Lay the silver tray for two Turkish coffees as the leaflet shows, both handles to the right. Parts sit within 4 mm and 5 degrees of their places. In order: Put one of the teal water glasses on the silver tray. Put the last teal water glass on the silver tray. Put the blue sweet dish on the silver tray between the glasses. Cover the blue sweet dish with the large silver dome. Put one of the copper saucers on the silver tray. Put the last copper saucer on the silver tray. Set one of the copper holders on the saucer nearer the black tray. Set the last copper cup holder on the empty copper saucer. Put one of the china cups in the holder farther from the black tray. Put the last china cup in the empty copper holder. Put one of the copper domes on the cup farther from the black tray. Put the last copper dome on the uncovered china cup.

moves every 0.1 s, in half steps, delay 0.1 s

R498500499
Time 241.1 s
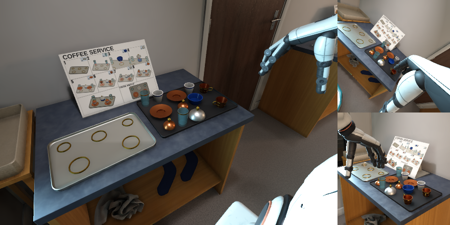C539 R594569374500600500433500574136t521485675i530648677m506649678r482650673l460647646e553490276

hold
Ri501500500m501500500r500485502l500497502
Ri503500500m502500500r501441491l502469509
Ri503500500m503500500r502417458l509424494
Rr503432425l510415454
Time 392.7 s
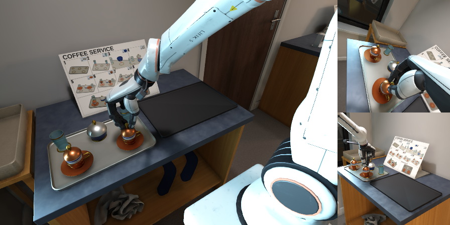C539 R462612373500600500404500527017t521548677i534586679m509588678r485560582l469558574e555491307

Ri500501500m500499500r500498508l501500505
Rt501499499r500501505l501500503
Rr500501505l500500502
R502492498l500500502
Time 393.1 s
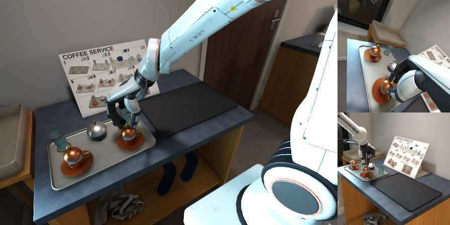C539 R462612373500600500404500527023t521545677i534589678m509589678r486558590l469557580e555491307

R502478500l500500502
R515464509500502500500r500499501l501500502
R539456521500508500500r500499501
R559456531500514500500l501499501
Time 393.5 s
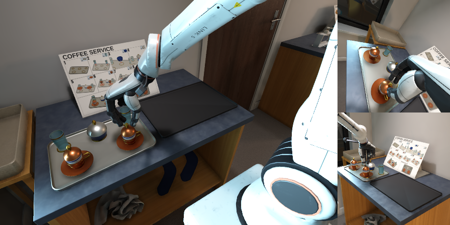C539 R464607374500600500404500529023t521544676i534589678m509588678r486557593l469557583e559490303

R573458542500518500500l500499501
R577464545498520500500t500494501i500506500m500506500
R579468545498520498500t500489501i500511500m500512500
R572474540500520498500t500484500i500516500m500516500l501500501
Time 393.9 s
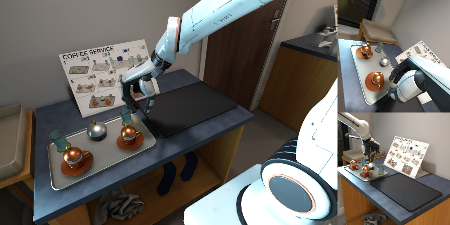C539 R479598383499600500409499541030t521541677i534592678m509592678r486557594l469556584e565490296

R561482534500516498500t500487500i500513500m500513500
R546492527501510496500
R529502518501506496500t500497500
R517506509
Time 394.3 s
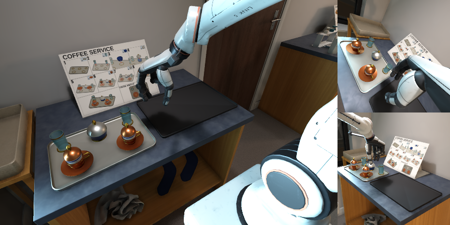C539 R490595390499600500414499550059t521526677i534607678m509607678r486557594l470556585e566490294

R507504503
hold
R502500500
hold
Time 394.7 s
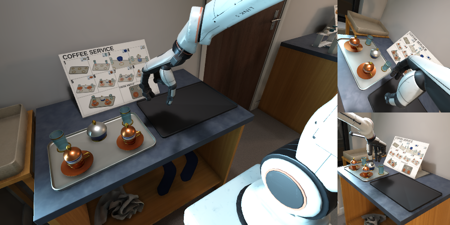C539 R491596391500600500414500551060t521526677i534607678m509607678r486557594l470556585e566490294

hold
hold
hold
hold
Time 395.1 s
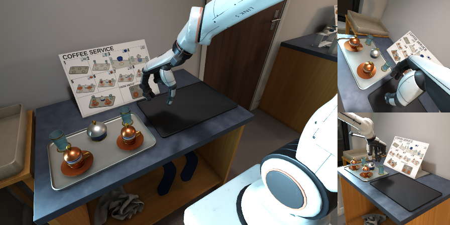C539 R491596391500600500414500551060t521526677i534607678m509607678r486557594l470556585e566490294

hold
hold
hold
hold
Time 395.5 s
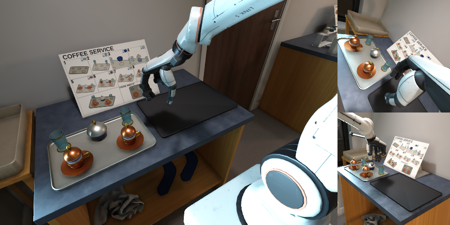C539 R491596391500600500414500551060t521526677i534607678m509607678r486557594l470556585e566490294

done
